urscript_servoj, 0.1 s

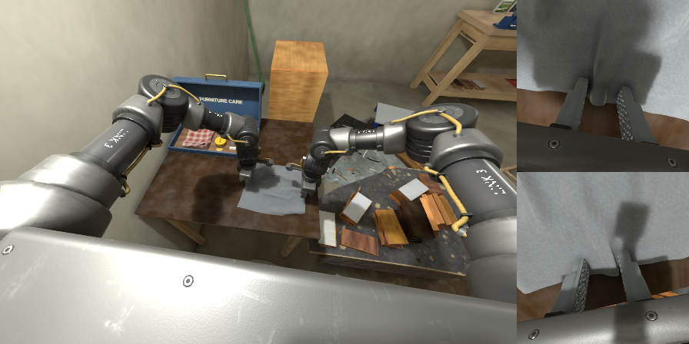R joints 83 14 -119 91 -59 -7 -99, 490 -134 13, 0 0 -100, 100 -8 0, 34. L joints 85 8 -122 84 -57 -2 72, 513 106 13, 0 1 -100, -100 9 0, 34. Torso joints 794. Head 8 56. Camera 119 10 678, 55 8 -83, 14 -99 0
servoj([1.4535, 0.2429, -2.0849, 1.5883, -1.0349, -0.1240, -1.7199]) # right
rq_move(177) # right
servoj([1.4750, 0.1411, -2.1314, 1.4585, -0.9973, -0.0366, 1.2487]) # left
rq_move(177) # left
set_torso([0.794])
set_head([0.1410, 0.9785])

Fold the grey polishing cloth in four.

servoj([1.4512, 0.2393, -2.0868, 1.5672, -1.0309, -0.1148, -1.7348]) # right
rq_move(183) # right
servoj([1.4719, 0.1374, -2.1341, 1.4372, -0.9938, -0.0273, 1.2344]) # left
rq_move(183) # left
